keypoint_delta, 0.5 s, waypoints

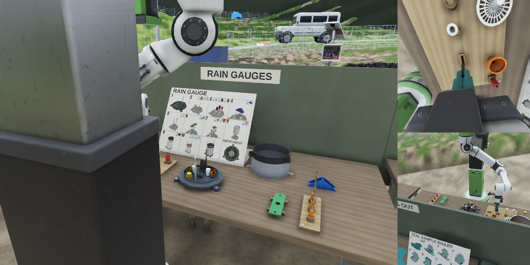R -254 466 1089, 0 100 0, 42 0 91, 5. Base. Camera 548, 0 33 95, 100 0 0

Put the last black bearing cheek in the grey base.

R685472418503500505499500496
